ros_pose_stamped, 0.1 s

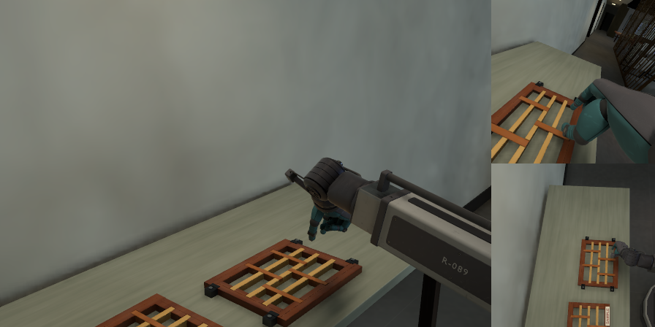R 645 -142 146, 36 1 -93, 2 -100 0, 14, tips 15 25 122, 15 70 123, 6 37 87, -9 32 79, -18 32 70. Base. Camera -45 826 687, 66 -69 -30, -72 -69 0
pose: {position: {x: 0.6448, y: -0.1425, z: 0.1464}, orientation: {x: -0.983, y: -0.011, z: -0.181, w: 0.004}}
gripper: {position: 0.0137}
thumb: {thumb_x: 0.0147, thumb_y: 0.0247, thumb_z: 0.1222}
index: {index_x: 0.0150, index_y: 0.0703, index_z: 0.1231}
middle: {middle_x: 0.0060, middle_y: 0.0366, middle_z: 0.0865}
ring: {ring_x: -0.0087, ring_y: 0.0316, ring_z: 0.0787}
little: {little_x: -0.0179, little_y: 0.0320, little_z: 0.0702}
base: {forward: 0.0000, left: 0.0000, turn_left: 0.000}

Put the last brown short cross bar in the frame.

finished: true
